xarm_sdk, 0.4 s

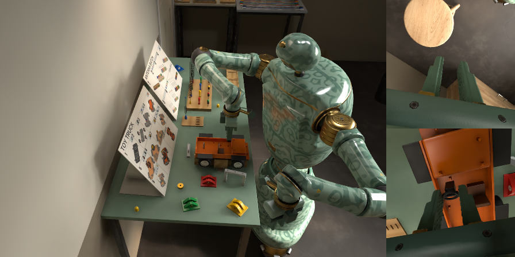R 381 -35 142, 0 0 -100, 43 90 0, 24. L 453 428 186, 0 0 -100, -100 -2 0, 22. Base. Camera 874 786 1017, -27 -70 -66, -93 37 0
right.set_servo_cartesian([380.9, -34.6, 142.4, -179.8, 0.0, 154.7])
right.set_gripper_position(186)
left.set_servo_cartesian([452.6, 428.1, 186.3, -179.8, 0.2, -88.9])
left.set_gripper_position(171)
base.move(0.0, 0.0, 0.0)

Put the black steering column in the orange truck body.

right.set_servo_cartesian([381.3, -34.8, 123.3, -179.3, 0.0, 154.7])
right.set_gripper_position(110)
left.set_servo_cartesian([452.9, 428.3, 185.9, -179.8, 0.2, -88.9])
